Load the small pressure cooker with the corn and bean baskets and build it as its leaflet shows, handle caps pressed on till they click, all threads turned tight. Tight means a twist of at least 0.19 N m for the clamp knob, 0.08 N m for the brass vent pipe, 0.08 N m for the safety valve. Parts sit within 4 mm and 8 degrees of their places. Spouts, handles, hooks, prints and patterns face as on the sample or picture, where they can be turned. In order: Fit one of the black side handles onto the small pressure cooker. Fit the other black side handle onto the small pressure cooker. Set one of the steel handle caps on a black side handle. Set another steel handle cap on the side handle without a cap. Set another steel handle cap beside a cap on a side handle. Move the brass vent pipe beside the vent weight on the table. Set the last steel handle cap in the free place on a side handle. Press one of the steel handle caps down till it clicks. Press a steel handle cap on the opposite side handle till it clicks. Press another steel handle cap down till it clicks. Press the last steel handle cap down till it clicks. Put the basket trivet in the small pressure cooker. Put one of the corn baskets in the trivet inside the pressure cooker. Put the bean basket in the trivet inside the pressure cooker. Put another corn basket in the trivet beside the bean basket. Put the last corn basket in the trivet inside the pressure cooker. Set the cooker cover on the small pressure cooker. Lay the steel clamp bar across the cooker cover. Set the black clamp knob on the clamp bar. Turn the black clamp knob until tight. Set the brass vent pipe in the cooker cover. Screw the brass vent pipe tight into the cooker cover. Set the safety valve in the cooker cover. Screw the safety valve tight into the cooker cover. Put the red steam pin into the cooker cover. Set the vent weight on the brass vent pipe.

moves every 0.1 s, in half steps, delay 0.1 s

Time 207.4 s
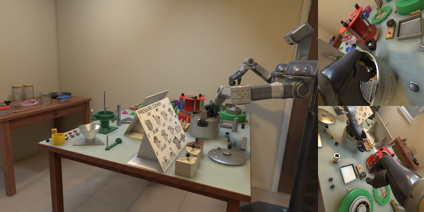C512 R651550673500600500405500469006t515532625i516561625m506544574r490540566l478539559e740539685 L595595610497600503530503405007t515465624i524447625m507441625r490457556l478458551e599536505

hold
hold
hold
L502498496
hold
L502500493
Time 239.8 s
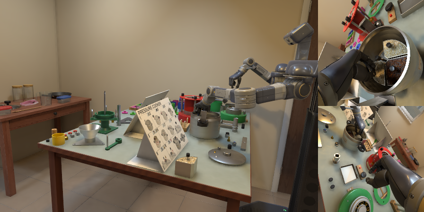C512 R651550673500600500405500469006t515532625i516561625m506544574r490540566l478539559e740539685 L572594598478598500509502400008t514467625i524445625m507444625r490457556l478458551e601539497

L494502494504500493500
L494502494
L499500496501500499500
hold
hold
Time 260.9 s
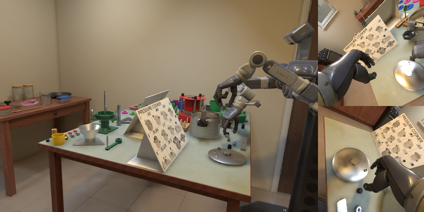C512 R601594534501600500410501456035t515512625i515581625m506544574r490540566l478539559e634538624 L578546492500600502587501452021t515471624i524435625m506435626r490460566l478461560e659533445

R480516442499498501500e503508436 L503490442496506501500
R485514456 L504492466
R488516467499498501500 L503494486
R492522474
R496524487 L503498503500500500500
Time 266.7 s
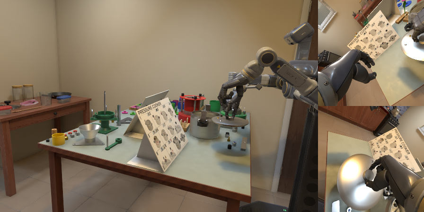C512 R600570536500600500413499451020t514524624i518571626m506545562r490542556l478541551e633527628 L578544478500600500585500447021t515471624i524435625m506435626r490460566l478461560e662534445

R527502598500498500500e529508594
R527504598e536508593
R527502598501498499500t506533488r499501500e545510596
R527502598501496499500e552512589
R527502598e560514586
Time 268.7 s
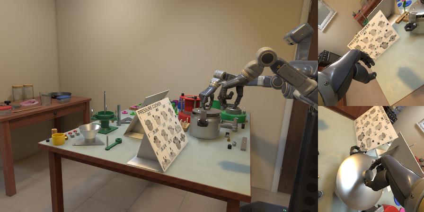C512 R583574604500600500415500447020t517523624i518571626m506545562r489543556l478541551e658535674 L578544478500600500585500447021t515471624i524435625m506435626r490460566l478461560e662534445

hold
hold
hold
hold
hold
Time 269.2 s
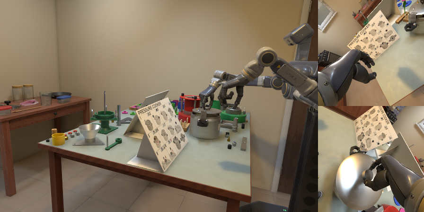C512 R583574604500600500415500447020t519523624i518571626m506545562r489543556l478541551e658535674 L578544478500600500585500447021t515471624i524435625m506435626r490460566l478461560e662534445

hold
R501504501504494504500
R500510503507490507500
R501512504504494507500
R503512503
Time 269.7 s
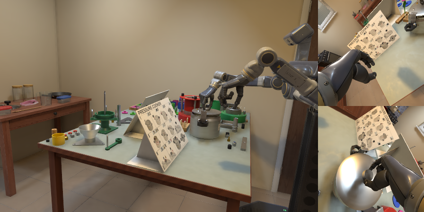C512 R583576604498600503417500444020t519523624i518571626m506545562r489543556l478541551e658535674 L578544478500600500585500447021t515471624i524435625m506435626r490460566l478461560e662534445

R504512502
R501508501
R503504500
R503500500
hold
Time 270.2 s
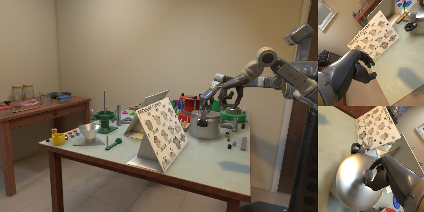C512 R582579604496600503418498443020t519523624i518571626m506545562r489543556l478541551e659538675 L578544478500600500585500447021t515471624i524435625m506435626r490460566l478461560e662534445

hold
R504500502t500518496i500481495
Rt499500500i500499500
Rt500498500i500501500
Rt501497500i501502500
Rt501497500i501503500
R501500501t499493500i500506500m500499503r500499502l500499501
Rt497495500i498506500m500499506r500500504l500499504
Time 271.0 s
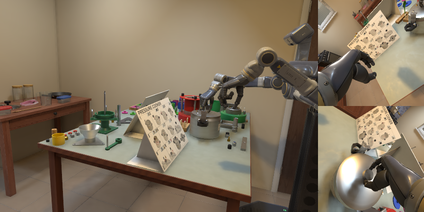C512 R583579604496600503418498443025t519520624i518574626m506545562r489543556l478541551e659538675 L578544478500600500585500447021t515471624i524435625m506435626r490460566l478461560e662534445

Ri498503500m500500507r500499504l500499503
Rt497500500i498499500m500500506l501499505
Rm500500505r501497504l501500503
Rm500499504r501498504l500500503
Ri499500500m500499503r500499504l500500502
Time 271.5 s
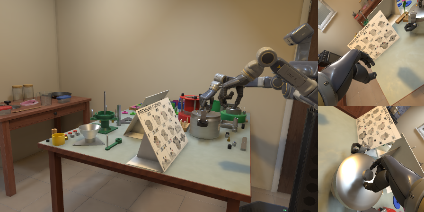C512 R582579604496600503418498443031t516515624i516578626m506544571r490541561l478540556e659538675 L578544478500600500585500447021t515471624i524435625m506435626r490460566l478461560e662534445

Rr500500502
R504492502t500503499i500496499r500500502l501499502
R504480502t500508499i501492499m500500498r500500499l501500499
R506468500500502500500t500501500i500499500m500500501r500500501l501500501
R510462496500508500500m500500501l500500501e494472497
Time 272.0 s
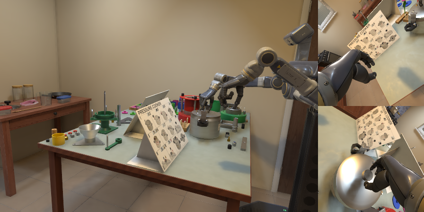C512 R583577604496600503418498443025t515518624i515574625m506543573r490540565l479539559e659537675 L578544478500600500585500447021t515471624i524435625m506435626r490460566l478461560e662534445

R520470486500514500500e494472497
R536488477500516500500e499478501
R553506466499520499500e496490496
R569514453499528499500e489494491 Le496500501
R582520444499530499500e479496481
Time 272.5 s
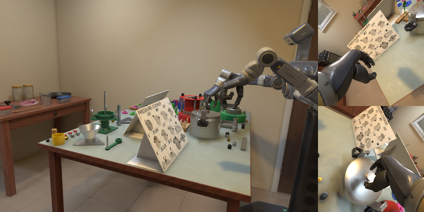C512 R590572599497600503411499455027t515518624i515576626m506543574r490540566l478539560e658531675 L578544478500600500585500447021t515471624i524435625m506435626r490460566l478461560e662534445

R585522441499532499500e467502468
R583518440499534499500e456500457
R586522440499534499500e446500438
R586520440499532499500e442504428
R585520441497532500500e443514411
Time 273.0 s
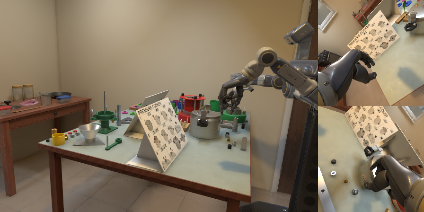C512 R615579581498600503401499487027t515518624i515576626m506543574r490540566l478539560e645531660 L578544478500600500585500447021t515471624i524435625m506435626r490460566l478461560e662534445

R580530445497534500500e447524396
R575542451499536499500e453514390
R560558459499536499500e463494394
R543572470499538499500e474486406
R529582484497536500500e486502425
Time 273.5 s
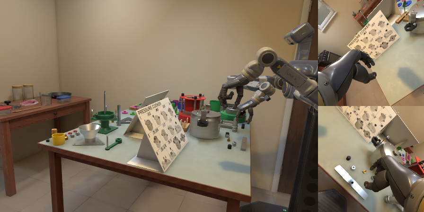C512 R634591567499600501402499520027t515518624i515576626m506543574r490540566l478539560e634533631 L578544478500600500585500447021t515471624i524435625m506435626r490460566l478461560e662534445

R513586493497532500500e495532455
R506574500497522500500e503546475
R504548502499512499500e503530489
R503526500
hold
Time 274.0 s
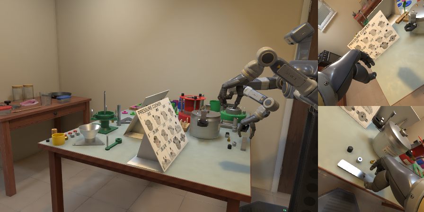C512 R637609566500600500408500540027t515518624i515576626m506543574r490540566l478539560e634540624 L578544478500600500585500447021t515471624i524435625m506435626r490460566l478461560e662534445

hold
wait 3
R501498501
hold
hold
R501508501
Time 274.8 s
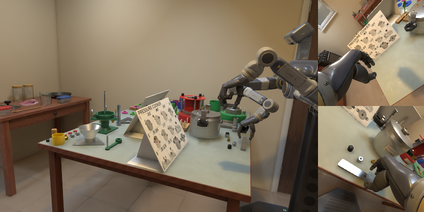C512 R637610565500600500409500540027t515518624i515576626m506543574r490540566l478539560e634540624 L578544478500600500585500447021t515471624i524435625m506435626r490460566l478461560e662534445

R501518501
R501528501
R500534500
R501530501
R501520501e500504497
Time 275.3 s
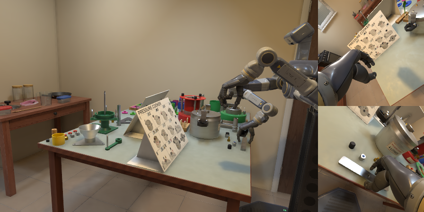C512 R636617565500600500409500540027t515518624i515576626m506543574r490540566l478539560e635544623 L578544478500600500585500447021t515471624i524435625m506435626r490460566l478461560e662534445

R501510501499500501500
hold
R503500500i500501500
hold
Rt500504500i500496500
R503500500t500505500i500495500
hold
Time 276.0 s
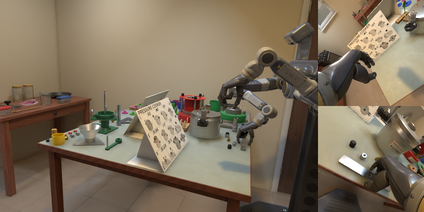C512 R636619565500600500409500541027t515518624i515575625m506543574r490540566l478539560e635544623 L578544478500600500585500447021t515471624i524435625m506435626r490460566l478461560e662534445

R504500499t500504500i500494500
Rt500504500i500494500
Ri500494500
Rt499504500i500493500
Rt500504500i501493500
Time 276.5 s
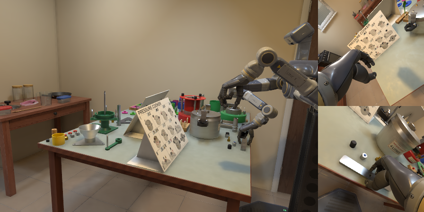C512 R636619565499600500409500540016t515525624i515569626m506543574r490540566l478539560e635545623 L578544478500600500585500447021t515471624i524435625m506435626r490460566l478461560e662534445

Rt500504500i501492500
Rt500503499i501493498
Rt501516495i503481493m500500498r500501498l500500498
Rt503529489i505470487m500500497r500500497l501500497
Rt504535486i507466484
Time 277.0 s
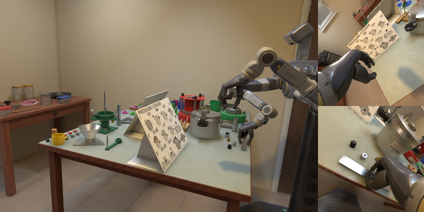C512 R636619565499600500409500540012t515527624i515564625m506544573r490540565l478539559e635545623 L578544478500600500585500447021t515471624i524435625m506435626r490460566l478461560e662534445

Ri506467484m500500497r500500497l501501497
Rm500500497r500500497
Rt504534486m500500497l500500498
R503490503m500500497r500500497l500500498
R503476503
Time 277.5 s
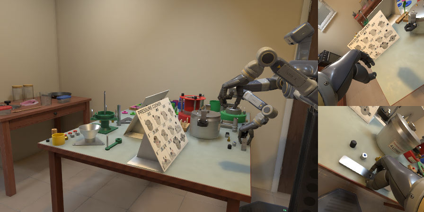C512 R637619565500600500408500540011t515528624i515564625m507544569r490540561l479540555e635545623 L578544478500600500585500447021t515471624i524435625m506435626r490460566l478461560e662534445

R500450500m500500497r500501497l500501498
R500422500503502500500e493462501
R501404501503504500500m500500497l500501498e489426494
R503398500m500500497r499501498l500501498e490390487 Le497500500
R501396501501502499500e502372487
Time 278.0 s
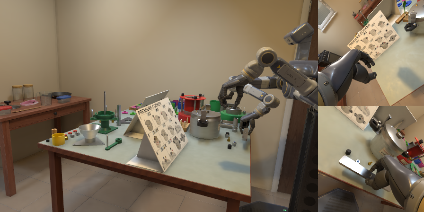C512 R636600565500600501409500542011t515528624i515564625m507544565r491541558l478541552e633535623 L578544478500600500585500447021t515471624i524435625m506435626r490460566l478461560e662534445

R500398503501504499500e513370496
R487406512501504499500m500501499r500502499e521396516
R473416526501504499500e522434543
R451438544501504499500e521462563
R436466558503504500500e520482570
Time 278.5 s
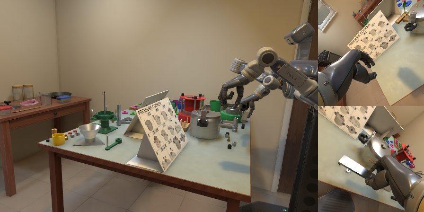C512 R632575569501600502411500545012t515528624i515564625m507545563r490543556l478542551e636506627 L578544478500600500585500447021t515471624i524435625m506435626r490460566l478461560e662534445

R428486563503504500500e520494570
R426500565e518512571
R425504566500504500500e520514567
R426506568500504500500e521510557
R429504565501504501500e519508543
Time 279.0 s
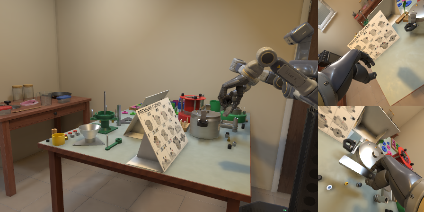C512 R611574587502600503412500548012t515528624i515564625m507545562r490543556l478542551e642505646 L578544478500600500585500447021t515471624i524435625m506435626r490460566l478461560e662534445

R436504558e516508534
R452502543501502501500e511506523
R471500528e505504511
R487498512e501500501
R498496504
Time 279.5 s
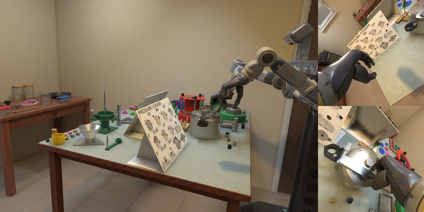C512 R597575599502600505413500550012t515528624i515564625m507545562r490543556l478542551e646507655 L578544478500600500585500447021t515471624i524435625m506435626r490460566l478461560e662534445

hold
hold
hold
hold
hold
R504498499
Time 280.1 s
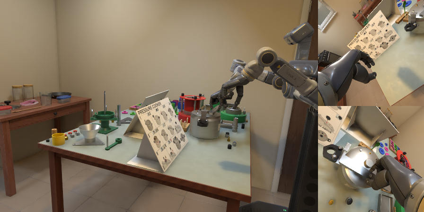C512 R596575599502600505413499550012t515528624i515564625m507545562r490543556l478542551e646507655 L578544478500600500585500447021t515471624i524435625m506435626r490460566l478461560e662534445

hold
hold
hold
R494496506500500497500
R486496508502500496500
R481496509
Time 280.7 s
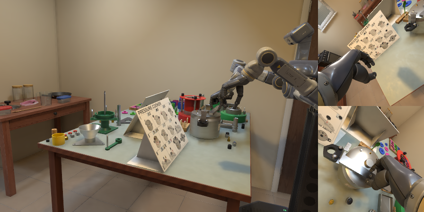C512 R595575599503600505413500550012t515528624i515564625m507545562r490543556l478542551e646507655 L578544478500600500585500447021t515471624i524435625m506435626r490460566l478461560e662534445

R479496509
R476496512
R477498511
R483498508499500501500t505534485
R490498507496500504500
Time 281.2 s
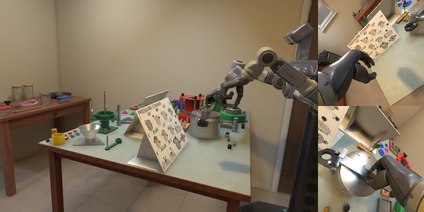C512 R589575602504600505413501550012t515528624i515564625m507545562r490543556l478542551e645509655 L578544478500600500585500447021t515471624i524435625m506435626r490460566l478461560e662534445

R497498506494500506500
R501500504491500505500e507500510
R503500503493500504500
R501498501497498503500
R499498501499494501500
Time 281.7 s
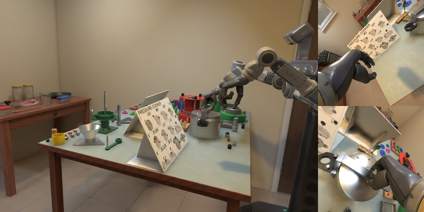C512 R587576603500600500413501550011t516528624i515564625m507545562r490543556l478542551e647509658 L578544478500600500585500447021t515471624i524435625m506435626r490460566l478461560e662534445

R494496503500492500500
R493496504500490500500
R490498507500486500500
R490498507500484500500
R489496505500486500500
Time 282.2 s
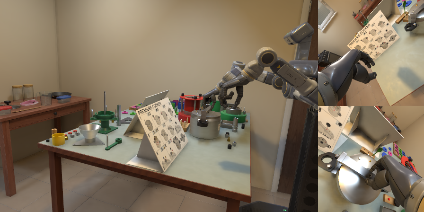C512 R585576603501600500409501542011t516528624i515564625m507545562r490543556l478542551e648510660 L578544478500600500585500447021t515471624i524435625m506435626r490460566l478461560e662534445

R491498503500490500500
R496498501500494500500
hold
hold
R504498502501500501500
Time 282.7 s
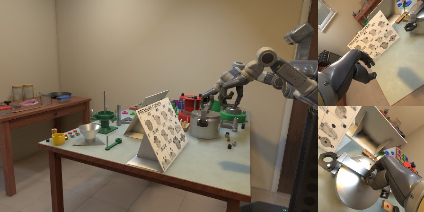C512 R582576604501600500406501534011t516528624i515564625m507545562r490543556l478542551e649511661 L578544478500600500585500447021t515471624i524435625m506435626r490460566l478461560e662534445

hold
R501498501500500500500
hold
R503498500
R503500500t502526491i504474490
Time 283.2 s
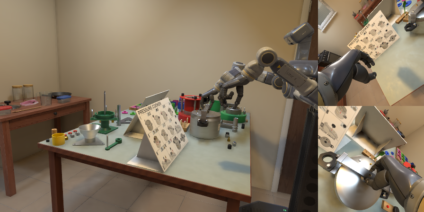C512 R582576604501600500406500533012t516528624i515564625m507545562r490543556l478542551e649511661 L578544478500600500585500447021t515471624i524435625m506435626r490460566l478461560e662534445

Rt500509498i501491498
Rt500499500i500501500
Rt500498500i500502500
Rt500497500i500503500
Rt500496500i500504500
Rt500494500i500507500m500499505r500498504l500498504
Rt500496500i500505500m500499506l500499503
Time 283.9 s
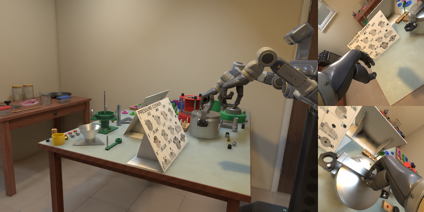C512 R582576604501600500406501534017t515524624i515568626m507545562r490543556l478542551e648511661 L578544478500600500585500447021t515471624i524435625m506435626r490460566l478461560e662534445

Rt500498500m500501507r500498507l501498506
Rm499500506r500500504
Rm499500506r500500502l500500503
Rm500500502r500500502l500500502
Rm500500502r500500502l500500502
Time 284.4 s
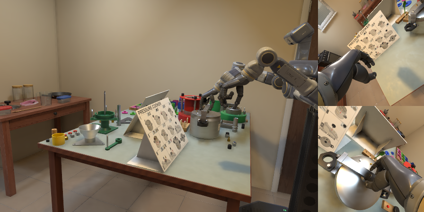C512 R582576604501600500406501534023t515520624i515573626m506544573r490541563l478540557e648511661 L578544478500600500585500447021t515471624i524435625m506435626r490460566l478461560e662534445

hold
Rr500500502
R504496502t500496500i500504500m500500501 L504498504500502500500
R504486502t500488500i500512500r500499501 L510498513500508500500
R503472503t500487500i500512500r500499501e504482499 L516498526500516500500
R506454506500496500500e511472503 L525498540500526500500
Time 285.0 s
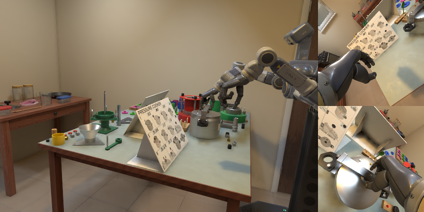C512 R583575604501600500406501534029t515517624i515577626m506544574r490541566l478539559e649510661 L579544479500600500584500445021t515471624i524435625m506435626r490460566l478461560e662534445

R508440512500494500500t500496500e518472510 L530498552500532500500
R519450532500494500500e531478526 L533498557500536500500
R529468550500492500500e544486543 L534498559500536500500
R537488567500492500500e557498556 L533498560500536500500
R543506580500492500500e568508562 L531498559500536500500
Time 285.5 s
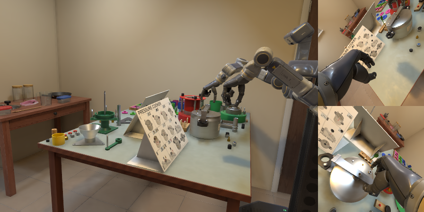C512 R586563610501600501404500529043t515507624i515586626m506544574r490540566l478539559e656504667 L586544492500600500564500423021t515471624i524435625m506435626r490460566l478461560e658536446

R546514586500492500500e575536570 L533498557500536500500
R549516589499492499500e583544567 L533500554500536500500
R550516590499492499500e593550563 L526500544500528500500
R550514590500490500500e595560553 L519498532500520500500
R549514592500490500500e600546540 L511498514
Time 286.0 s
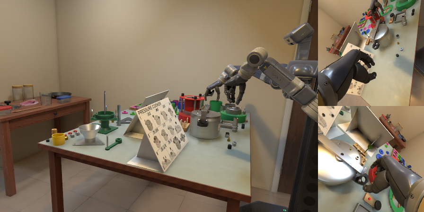C512 R598566634501600500402501521043t515507624i515586626m506544574r490540566l478539559e679512686 L593544507499600500535500406021t515471624i524435625m506435626r490460566l478461560e652538448

R549516592500492500500 L504498504
R550516590500492500500
R550514590500492500500e597526509
R550516590500492500500e589524501
R549520589500490500500e584532495
